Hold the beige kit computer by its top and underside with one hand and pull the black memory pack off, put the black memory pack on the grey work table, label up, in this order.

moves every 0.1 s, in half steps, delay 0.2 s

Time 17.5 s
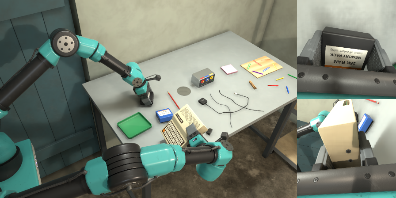C543 R544723435481510598552585501038 L499760524542591496492499400083

R508558490502500538500 L500498500
R508562490501500539500 L500492500
R507564492500500537500 L497484501
R507562492501502532500 L496474500
R506560494502502526500 L493462501
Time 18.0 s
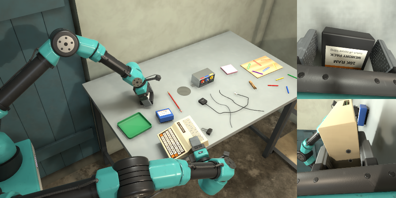C543 R546740432479503598518598501038 L499759524542591496492500400094

R504554497501500519500 L490444501
R501546498500500512500 L487434499
R501534498 L486426501
R501524498 L485420503
R499516502 L486422501
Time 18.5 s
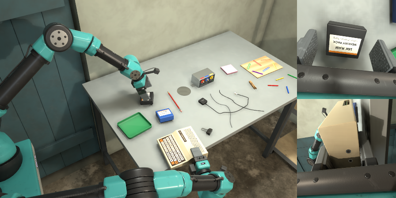C543 R547755431479500598500600500038 L496745524542591496492500400094

R499506502 L487432499
L491450500
R500500500499500502512 L493468501
L497486501
hold
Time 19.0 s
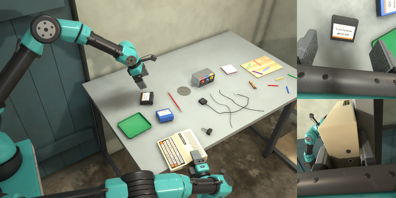C543 R547758431479500598500600500038 L493727524542591496492500400094

hold
hold
R501500494
R502500488
R505500478
R506500473
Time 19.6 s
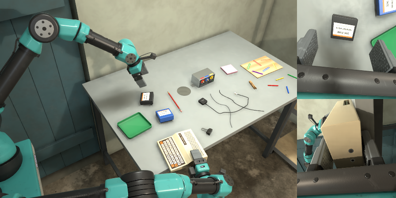C543 R547758430479500598500600500050 L493726524542591496492500400094

R505500475
R504500484
R502500492
hold
R500500500500500500460
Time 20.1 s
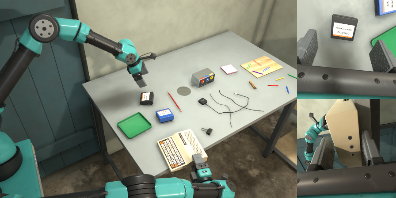C543 R549758425480500598500600500050 L493726524542591496492500400094

R499500502500500500460
R499500502500500500460
R500500500500498500462
hold
R499498502
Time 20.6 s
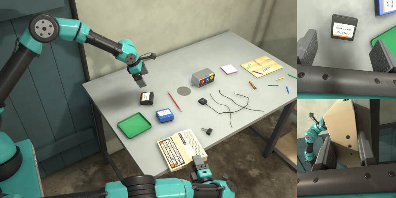C543 R548758425480500598500600500038 L493726524542591496492500400094

R499496506
R497496514500500500500
R495496522
R494498524
R495500522
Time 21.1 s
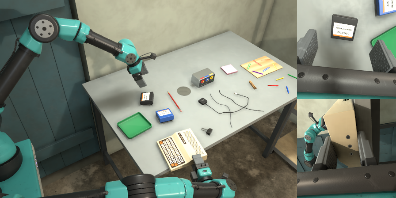C543 R548757427479501598501600499038 L493726524542591496492500400094

R499500515
R500502509
hold
hold
hold
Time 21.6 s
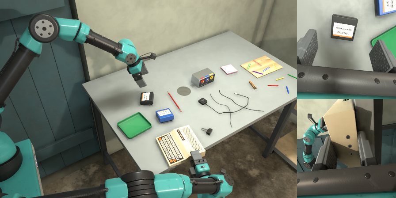C543 R547758431479500598500600500038 L493726524542591496492500400094

R499500502500500500518
hold
hold
hold
hold
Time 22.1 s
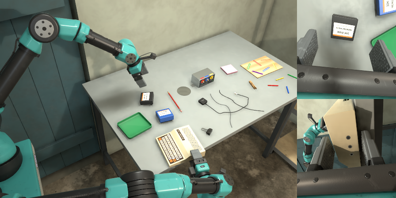C543 R547758431479500598500600500056 L493726524542591496492500400094

hold
R500500496500500500538
R502500488
R505500478
R505498466
R502492451
R499486436
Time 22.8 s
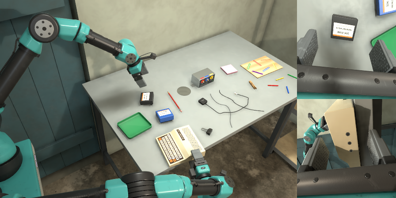C543 R548758428479500598500600500081 L493726524542591496492500400094

R494480433
R488476434
R486478447
R489484462
R493488480
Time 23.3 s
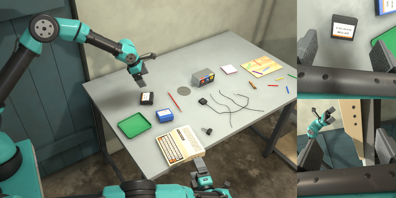C543 R546753411479500598500600500094 L493726524542591496492500400094

hold
R499498497
hold
hold
hold
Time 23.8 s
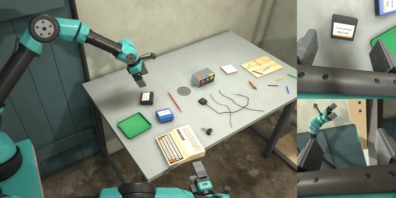C543 R545751407479500598500600500094 L493726524542591496492500400094

hold
hold
hold
hold
hold
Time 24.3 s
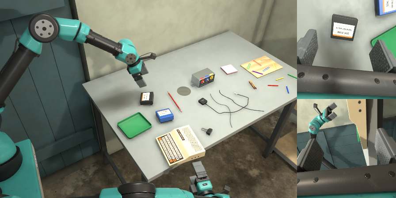C543 R545751407479500598500600500094 L493726524542591496492500400094

hold
hold
hold
hold
hold
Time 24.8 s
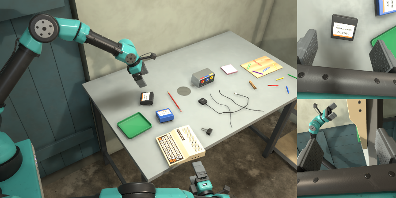C543 R545751407479500598500600500094 L493726524542591496492500400094

done
